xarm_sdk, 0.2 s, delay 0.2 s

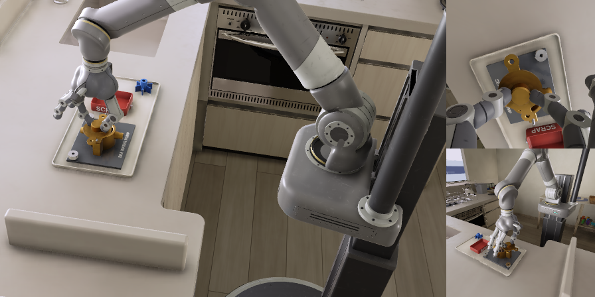R 675 36 122, 0 0 -100, 99 -15 0, 24, tips 0 -25 175, 30 102 173, 0 22 177, -30 102 173. Camera 110 1155 1150, 15 -74 -66, -95 -29 11
arm.set_servo_cartesian([675.4, 36.4, 122.3, 179.8, -0.1, 81.3])
arm.set_gripper_position(136)
arm.move_thumb(0.0, -25.2, 174.8)
arm.move_index(30.3, 102.0, 172.6)
arm.move_middle(0.0, 22.5, 176.9)
arm.move_ring(-30.3, 101.9, 173.1)

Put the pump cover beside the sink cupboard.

arm.set_servo_cartesian([656.6, 132.4, 99.3, 179.9, 0.0, 81.3])
arm.set_gripper_position(55)
arm.move_thumb(0.0, 6.8, 160.2)
arm.move_index(30.3, 95.0, 176.6)
arm.move_middle(0.0, -23.4, 151.0)
arm.move_ring(-30.3, 97.5, 175.6)
